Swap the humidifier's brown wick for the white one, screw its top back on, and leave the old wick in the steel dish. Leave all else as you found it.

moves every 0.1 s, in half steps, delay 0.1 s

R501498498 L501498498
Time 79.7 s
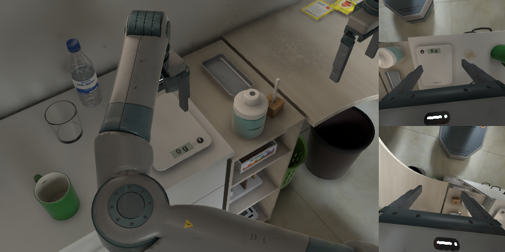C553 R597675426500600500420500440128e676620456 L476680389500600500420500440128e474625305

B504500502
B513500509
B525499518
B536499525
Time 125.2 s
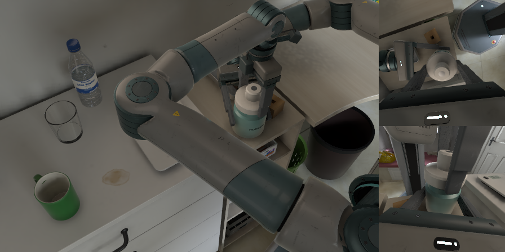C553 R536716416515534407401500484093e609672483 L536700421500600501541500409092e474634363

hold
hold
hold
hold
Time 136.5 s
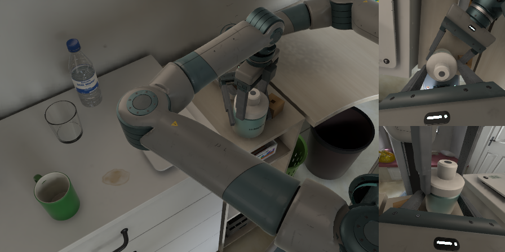C553 R536716416514534407401500485093e609672483 L535705421499600500571500570093e474644364

L501500496500628500500
L501500496500614500500
L501500496500598500500
L501500496500580500500
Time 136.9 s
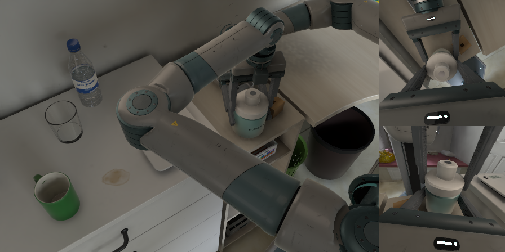C553 R536716416514534407401500485093e609672483 L535706421500600500600500504093e474644364

L501500496500568500500
L501500496500558500500
L501500496500548500500
L501500496500532500500
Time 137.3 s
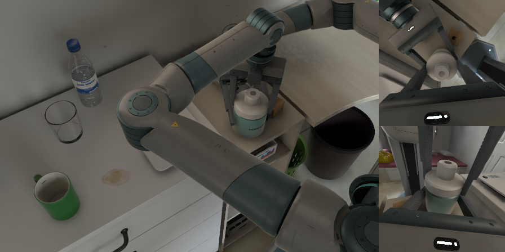C553 R536716416512534407401500487093e610672483 L536706421500600500594500467093e474645364

hold
L499500497500510500500
hold
hold
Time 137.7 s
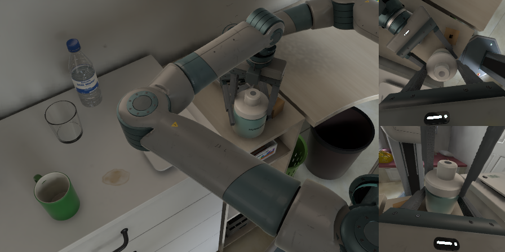C553 R536716416512534407401500487093e610672484 L536706421500600500591500459093e474645364

R499500497500494500516 L498500496500506500516
hold
L499500497
R502498497
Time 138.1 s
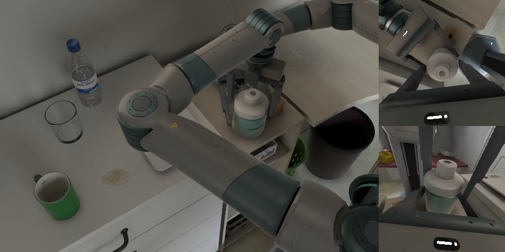C553 R536717416514534407401500485109e609673483 L535706421500600500590500457109e474645363

R502494504 L502492497
R497486529 L502468497
R491474559 L501438496
R487460590 L500408493500500500503
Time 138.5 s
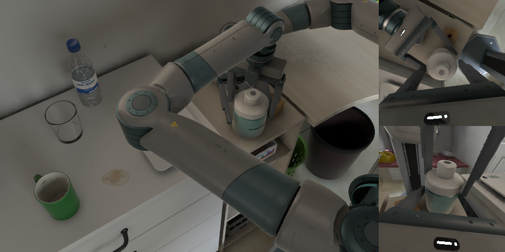C553 R536715419515534407401500485109e609672483 L535703421500600500590500456109e474644364

R485448601 L502390482500500500513e498426492
R488438581 L504388459e492426480
R491436552 L506400438500500500506
R497454522 L507422430
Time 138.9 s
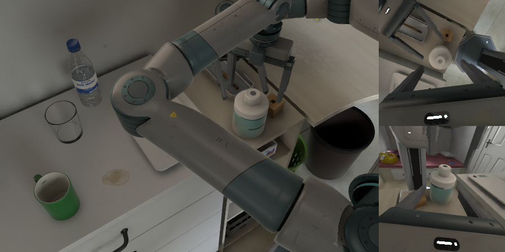C553 R533707435514534407401500485109e606667483 L536685417500600501590500456128e474632362

L504444440
L503468463
L502486482
L502496494
